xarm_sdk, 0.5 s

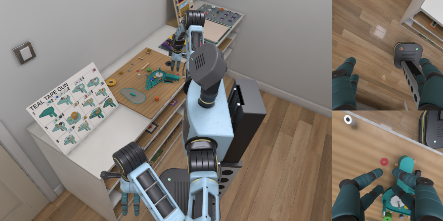R 148 -637 72, 0 0 -100, 14 99 0, 16, tips 18 -16 131, 19 16 131, -19 16 131, -19 -16 131. L 302 329 297, 0 0 -100, 0 -100 0, 112, tips 19 66 131, 19 -66 131, -19 -66 131, -19 66 131. Base. Camera 227 640 1064, -2 -66 -75, -100 -3 6
right.set_servo_cartesian([148.5, -636.7, 72.1, 179.8, -0.1, 172.2])
right.set_gripper_position(124)
right.move_thumb(18.3, -16.4, 130.8)
right.move_index(18.6, 16.1, 130.8)
right.move_middle(-18.6, 16.1, 131.2)
right.move_ring(-18.6, -16.4, 130.7)
left.set_servo_cartesian([302.4, 329.0, 297.3, -180.0, 0.1, 0.0])
left.set_gripper_position(850)
left.move_thumb(18.6, 66.1, 131.0)
left.move_index(18.6, -66.1, 131.1)
left.move_middle(-18.6, -66.1, 131.1)
left.move_ring(-18.6, 66.1, 131.0)
base.move(0.0, 0.0, 0.0)

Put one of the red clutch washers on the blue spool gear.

right.set_servo_cartesian([137.6, -655.5, 60.0, 179.8, -0.3, 128.0])
right.move_thumb(18.3, -16.5, 130.8)
right.move_index(18.6, 16.2, 130.8)
right.move_middle(-18.6, 16.7, 131.1)
right.move_ring(-18.6, -16.5, 130.7)
left.set_servo_cartesian([302.4, 329.1, 297.3, -180.0, 0.1, 0.0])
base.move(-0.1, -0.1, 0.0)
